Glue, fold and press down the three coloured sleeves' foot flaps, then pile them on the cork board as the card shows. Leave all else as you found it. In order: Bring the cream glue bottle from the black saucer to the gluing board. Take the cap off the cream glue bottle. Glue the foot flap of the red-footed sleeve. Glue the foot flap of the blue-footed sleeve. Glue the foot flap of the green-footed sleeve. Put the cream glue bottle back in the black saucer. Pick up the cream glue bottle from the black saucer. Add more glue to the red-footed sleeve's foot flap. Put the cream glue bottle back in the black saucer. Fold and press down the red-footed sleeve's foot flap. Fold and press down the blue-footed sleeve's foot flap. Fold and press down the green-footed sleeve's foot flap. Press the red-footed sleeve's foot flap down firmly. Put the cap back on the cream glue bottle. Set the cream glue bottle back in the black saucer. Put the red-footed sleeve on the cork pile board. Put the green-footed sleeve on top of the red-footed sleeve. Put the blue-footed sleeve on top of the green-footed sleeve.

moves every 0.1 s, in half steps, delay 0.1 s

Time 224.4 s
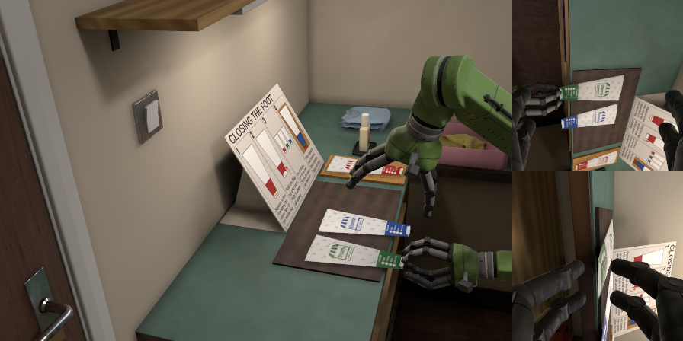C528 R576697497408517534484401506024t518480647i518521647m482520647r482479646e690654517 L556629466476593528409468526126t519574647i518426646m482426646r482574646e638610451

R485500507e478482495
R494500503
hold
hold
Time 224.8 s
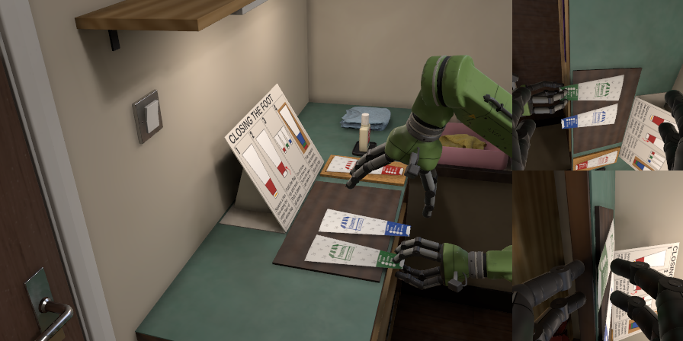C528 R572698498408517534484402506024t518480647i518521647m482521647r482479646e687652516 L556629466476593528409468526126t519574647i518426646m482426646r482574646e638610451

Rt500503500i500497500m500497500r500502500
Rt500505500i500495500m500495500r500504500
Ri500495500m500495500
Rt500505500i500495500m500495500r500504500
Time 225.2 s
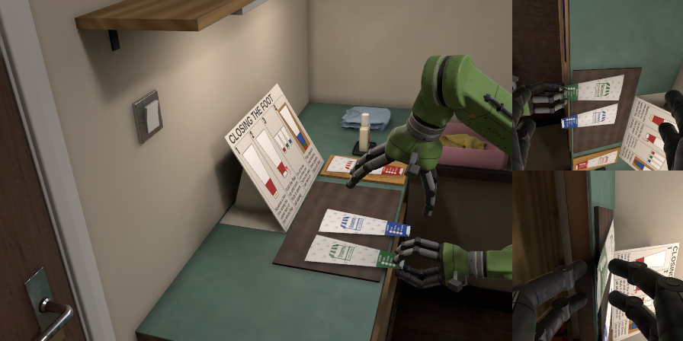C528 R572698498408518534483402506016t518484647i518517647m482517647r482482646e687652516 L556629466476593528409468526126t519574647i518426646m482426646r482574646e638610451

Rt500505500i500495500m500495500r500504500
Rt500505500i500495500m500495500r500504500
Rt500505500i500494500m500495500r500504500
Rt500505500i500494500m500495500r500504500
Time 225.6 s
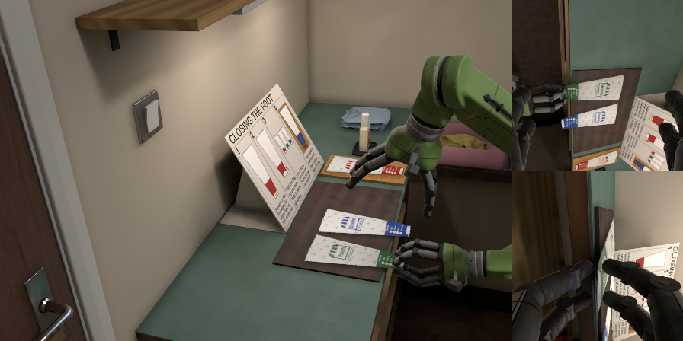C528 R572698498408518534483402506005t518490647i518511647m482511647r482487646e687652516 L556629466476593528409468526126t519574647i518426646m482426646r482574646e638610451

Rt500505500i500494500m500495500r500504500
Rt501505500i500494500m500495500r500504500
Rt501506500i500493499m500494500r500504500
Rt500507499i500492498m500494499r500505500
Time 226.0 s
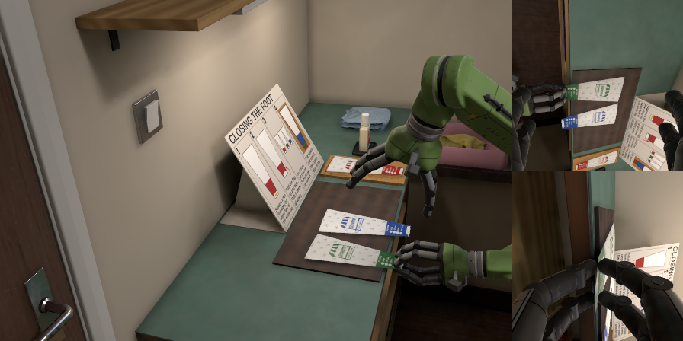C528 R572698498408518534483402506000t518493648i518508649m482507647r482491647e687652516 L556629466476593528409468526126t519574647i518426646m482426646r482574646e638610451

Rt500503498i500496498m500493499r500505500
Rt500502498r500506500
Rr500507499
Rt500506498i500492497m500493496r500506497
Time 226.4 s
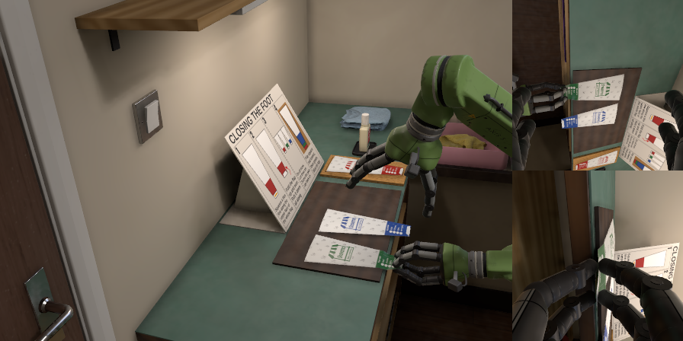C528 R572698498408518534483402506000t518493648i518508648m482507649r482491649e687652516 L556629466476593528409468526126t519574647i518426646m482426646r482574646e638610451

R504496502t500508497i500490496m500490495r500508496
R502490501
R501480503t500507497
R501470503498500499500
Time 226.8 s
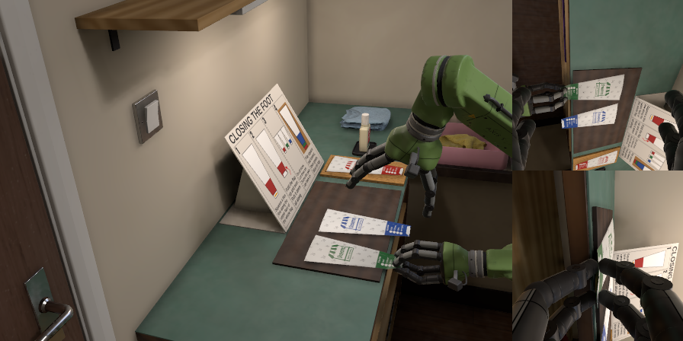C528 R572696498408518534483402506000t518494648i518509648m482507648r482491648e688652517 L556629466476593528409468526126t519574647i518426646m482426646r482574646e638610451

R499462502499500497500
R496448503499500497500
R493436505499500497500
R484432509
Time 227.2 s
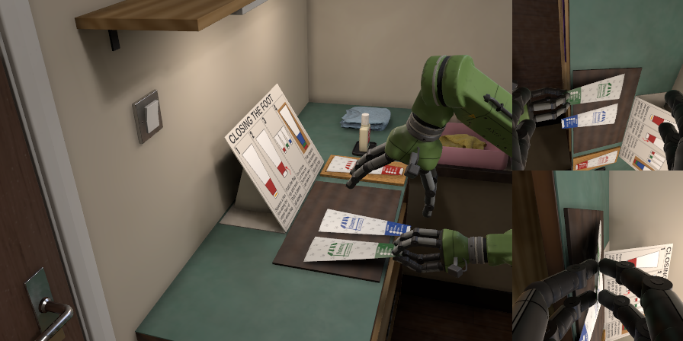C528 R571685499408520534481402507000t518494648i518509648m482507648r482491648e691652519 L556629466476593528409468526126t519574647i518426646m482426646r482574646e638610451

R474430513
R466432516
R462434516
R474448511
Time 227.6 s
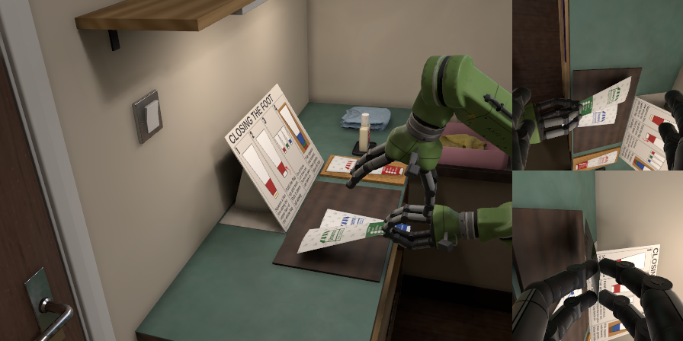C528 R563669502408520534481402507000t518494648i518509648m482507648r482491648e687647520 L556629466476593528409468526126t519574647i518426646m482426646r482574646e638610451

R488466505
R498480504
hold
hold
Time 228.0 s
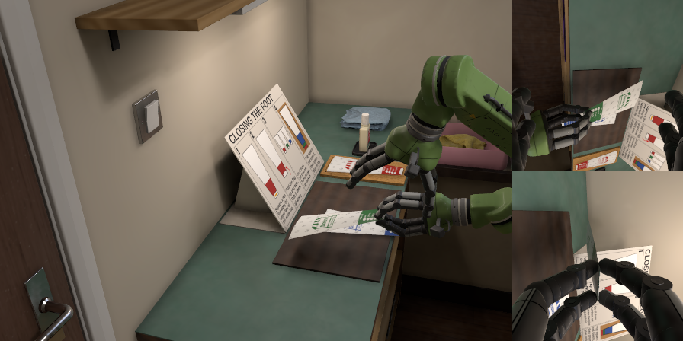C528 R562666502408520534481402507000t518494648i518509648m482507648r482491648e686646520 L556629466476593528409468526126t519574647i518426646m482426646r482574646e638610451

hold
hold
hold
hold
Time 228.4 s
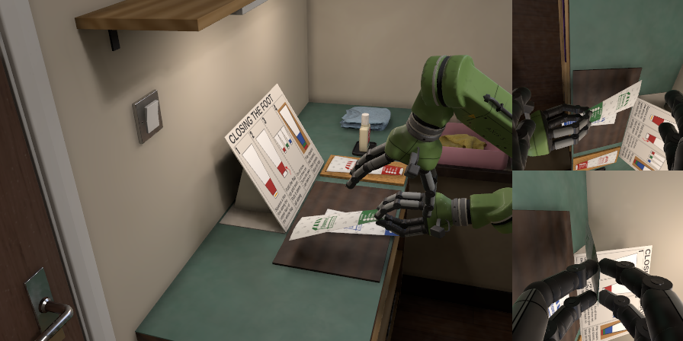C528 R562666502408520534481402507000t518494648i518509648m482507648r482491648e686646520 L556629466476593528409468526126t519574647i518426646m482426646r482574646e638610451

R503498504
R506498519498500499500
R511498538
R515500561
R517500578
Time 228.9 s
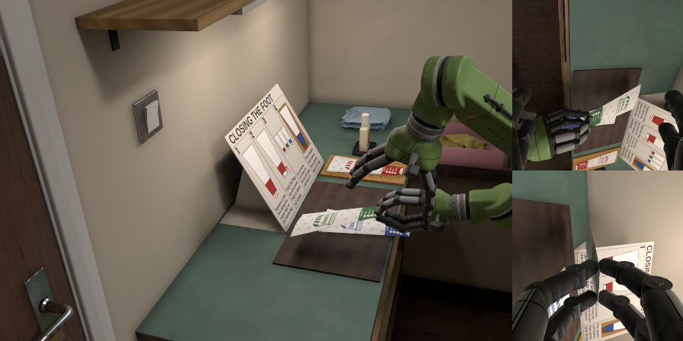C528 R563667510408521534480402507000t518494648i518509648m482507648r482491648e689648525 L556629466476593528409468526126t519574647i518426646m482426646r482574646e638610451

R519500586
R519500586
R518502583
R518500583
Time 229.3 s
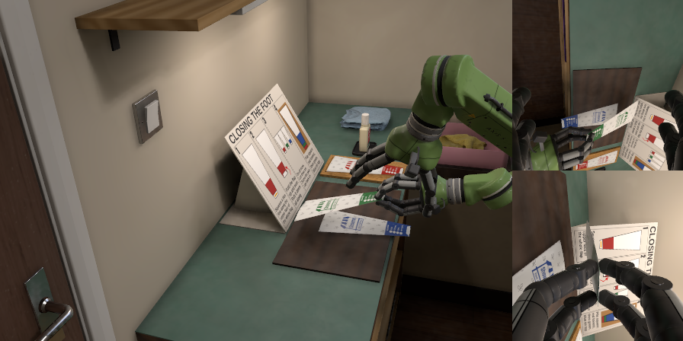C528 R567667531408521533480402508000t518494648i518509648m482507648r482491648e697653534 L556629466476593528409468527126t519574647i518426646m482426646r482574646e638610451

R519500586
R519500586
R519500586
R517500585
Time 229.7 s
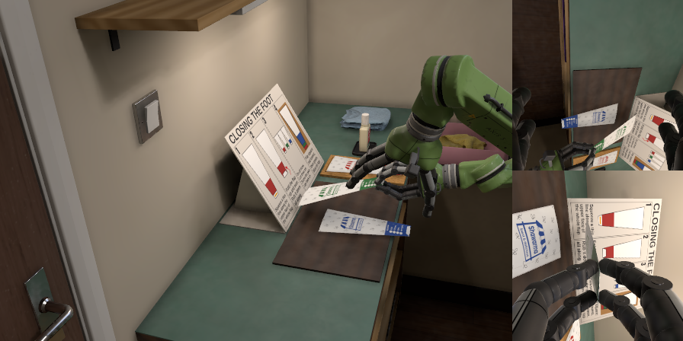C528 R571668550408521533480402508000t518494648i518509648m482507648r482491648e704654542 L556629466476593528409468526126t519574647i518426646m482426646r482574646e638610451

R518502583
R520502584e522492521 Le497502501
R523500583
R525500584
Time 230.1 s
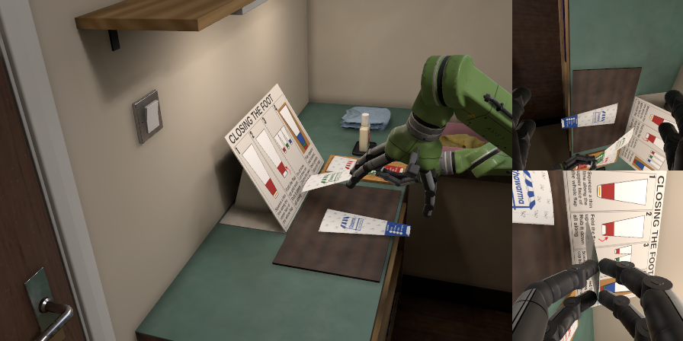C528 R574668566408521533480402508000t518494648i518509648m482507648r482491648e709653547 L556629466476593528409468527126t519574647i518426646m482426646r482574646e637610451

R527502583
R529498584500502500500
R533498586
R534500584500502500500
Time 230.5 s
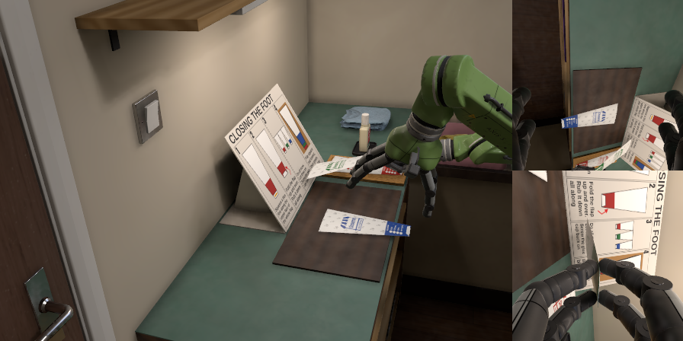C528 R581668587408521534480402508000t518494648i518509648m482507648r482491648e714651550 L556629466476593528409468527126t519574647i518426646m482426646r482574646e637610451

R535500583
R535500583500502500500
R535498585500504500500
R535498583e503506515 Le497498501
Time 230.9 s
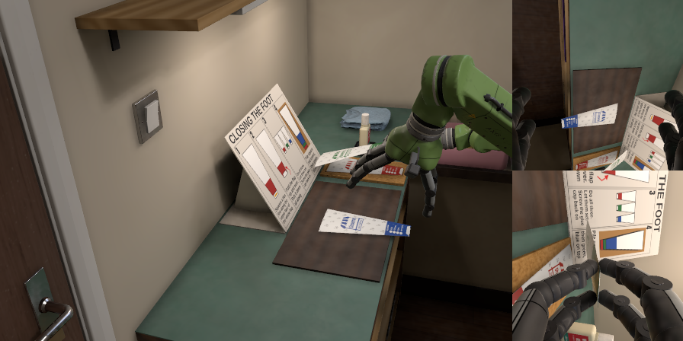C528 R588668605409521536480402509000t518494648i518509648m482507648r482491648e716644553 L556629466476593528409468526126t519574647i518426646m482426646r482574646e637610451

R527498567
R518498546502500501500
R510496524
hold
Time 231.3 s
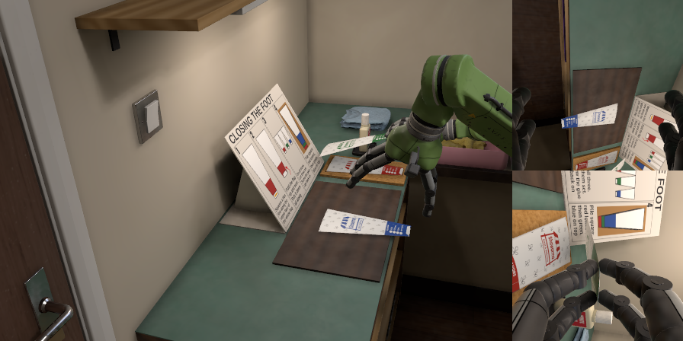C528 R591668613409521536481402508000t518494648i518509648m482507648r482491648e717649555 L556629466476593528409468527126t519574647i518426646m482426646r482574646e637610451

hold
R503498499
hold
hold
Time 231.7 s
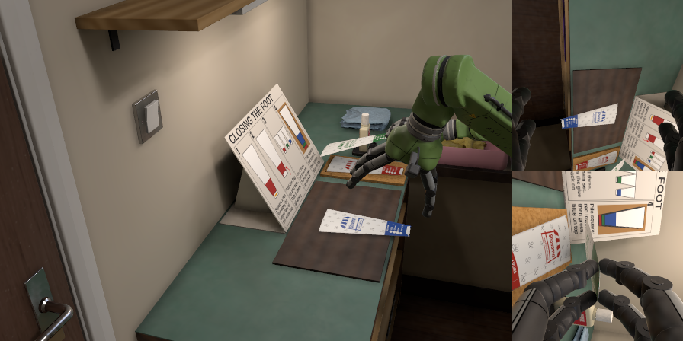C528 R592668613409521536481402508000t518494648i518509648m482507648r482491648e717649555 L556629466476593528409468527126t519574647i518426646m482426646r482574646e638610451

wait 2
B495502500
B485504500
B479506500
B483505500
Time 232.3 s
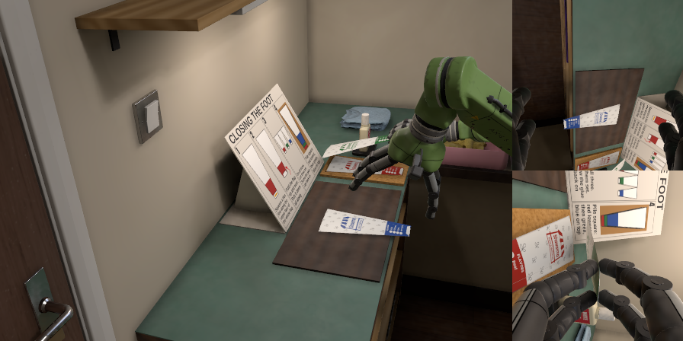C528 R596669611409521536480402508000t518494648i518509648m482507648r482491648e722649551 L560629463476593528409469527126t519574647i518426646m482426646r482574646e642610448

hold
hold
hold
hold
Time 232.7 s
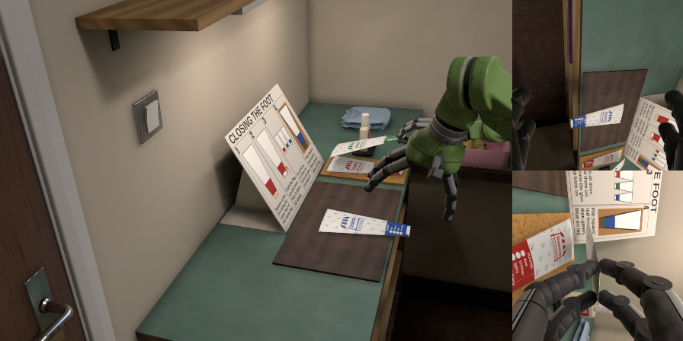C528 R597668609409521536481402508000t518494648i518509648m482507648r482491648e723649550 L562629461476593528409468526126t519574647i518426646m482426646r482574646e643610447

hold
hold
hold
hold
